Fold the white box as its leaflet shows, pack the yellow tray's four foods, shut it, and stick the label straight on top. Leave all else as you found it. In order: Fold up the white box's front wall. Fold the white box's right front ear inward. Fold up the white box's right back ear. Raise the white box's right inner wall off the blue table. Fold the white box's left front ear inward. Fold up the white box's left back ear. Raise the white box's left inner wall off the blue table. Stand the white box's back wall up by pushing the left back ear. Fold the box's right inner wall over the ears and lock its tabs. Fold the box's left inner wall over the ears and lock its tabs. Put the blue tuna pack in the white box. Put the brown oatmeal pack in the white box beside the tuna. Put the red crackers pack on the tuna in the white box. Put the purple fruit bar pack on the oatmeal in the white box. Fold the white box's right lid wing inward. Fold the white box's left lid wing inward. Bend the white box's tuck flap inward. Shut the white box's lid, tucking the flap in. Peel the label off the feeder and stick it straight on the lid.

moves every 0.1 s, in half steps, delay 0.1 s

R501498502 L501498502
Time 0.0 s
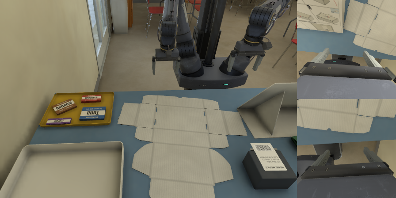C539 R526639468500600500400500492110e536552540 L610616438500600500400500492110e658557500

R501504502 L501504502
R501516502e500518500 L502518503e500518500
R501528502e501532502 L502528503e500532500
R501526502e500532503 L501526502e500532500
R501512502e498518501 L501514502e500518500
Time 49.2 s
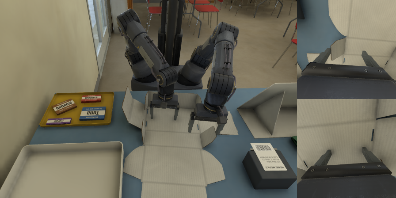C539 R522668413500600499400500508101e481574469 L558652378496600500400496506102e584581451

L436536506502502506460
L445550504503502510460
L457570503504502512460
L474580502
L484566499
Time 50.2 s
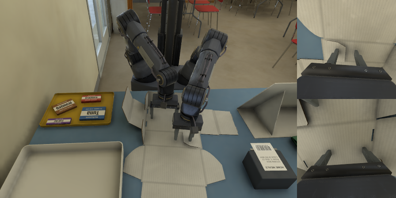C539 R522668413500600500400500508101e481574469 L540666379496600500400496507050e574586448

L527466502500500497540
L555418503499500493540
L576394507499500493540
L587408514500500497540
L604438526500500500530
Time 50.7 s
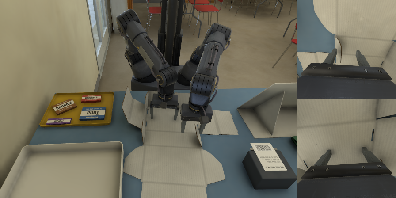C539 R522668413500600500400500508101e481574469 L553649381500600500400500507076e582578454

L615470540
L617496553
L610518564501500502500
L596538575502500503500
L582548580501500504500
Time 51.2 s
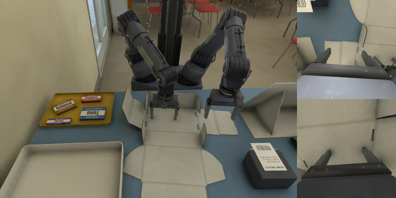C539 R522668413500600500400500508101e481574469 L580645392499600499400499507099e597569467

L558544569501500504500
L540534552501500504500
L518520527
L506508508
hold
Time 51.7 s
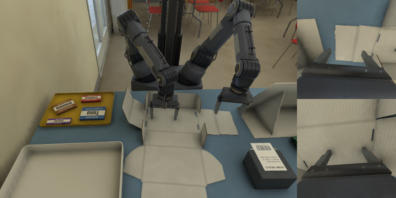C539 R522668413500600500400500508101e481574469 L595655408495600500400495507099e606564478

hold
hold
L497512500
L497526500
L498540501
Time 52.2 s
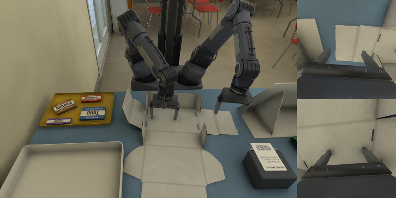C539 R522668413500600500400500508101e481574469 L595656408495600500400495507099e606564478

L497544500
L497542500
L500530500
L498520501
L494514499
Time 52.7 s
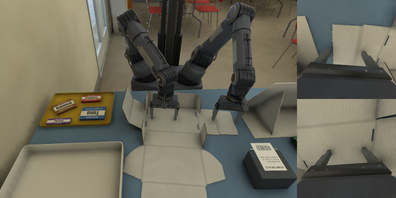C539 R522668413500600500400500508101e481574469 L594666408495600500400495507099e606567473

L490508500
L486504501
L483504501501500502500
L484502499
L487498500
